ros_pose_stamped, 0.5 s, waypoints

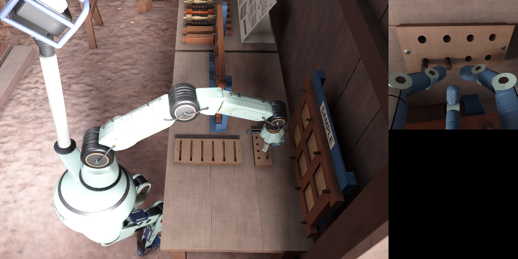R 559 -335 77, 15 5 -99, 93 34 16, 22, tips 0 -19 147, 16 9 147, -16 9 146. Base. Camera -199 -757 1289, 37 46 -81, 77 -63 0
pose: {position: {x: 0.5591, y: -0.3352, z: 0.0773}, orientation: {x: 0.571, y: 0.817, z: 0.064, w: 0.047}}
gripper: {position: 0.0217}
thumb: {thumb_x: 0.0000, thumb_y: -0.0190, thumb_z: 0.1467}
index: {index_x: 0.0165, index_y: 0.0091, index_z: 0.1465}
middle: {middle_x: -0.0162, middle_y: 0.0093, middle_z: 0.1465}
base: {forward: 0.0000, left: 0.0000, turn_left: 0.000}

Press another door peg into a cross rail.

pose: {position: {x: 0.5559, y: -0.3372, z: 0.0548}, orientation: {x: 0.574, y: 0.815, z: 0.064, w: 0.047}}
gripper: {position: 0.0223}
thumb: {thumb_x: 0.0000, thumb_y: -0.0186, thumb_z: 0.1465}
index: {index_x: 0.0168, index_y: 0.0092, index_z: 0.1466}
middle: {middle_x: -0.0162, middle_y: 0.0095, middle_z: 0.1464}
base: {forward: 0.0001, left: 0.0000, turn_left: 0.000}
